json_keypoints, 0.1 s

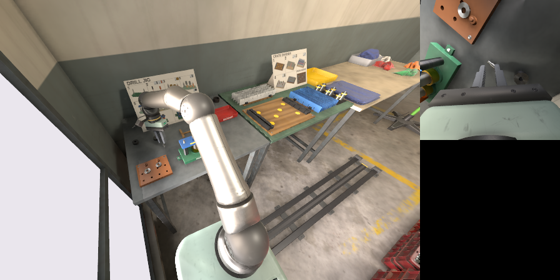R 598 165 45, -28 -3 -96, 64 74 -21, 20. Base. Head -22 46. Camera 7 120 600, 64 -26 -72, -37 -93 0
{"arm": {"points": [632.1, 169.0, 159.5, 585.1, 150.4, 48.8, 610.8, 180.3, 40.3]}, "base": [0.0, 0.0, 0.000], "head": [-0.381, 0.803]}

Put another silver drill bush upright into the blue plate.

{"arm": {"points": [642.5, 170.0, 156.9, 591.5, 147.0, 48.9, 606.4, 183.8, 41.6]}, "base": [0.1, -0.1, 0.000], "head": [-0.379, 0.803]}
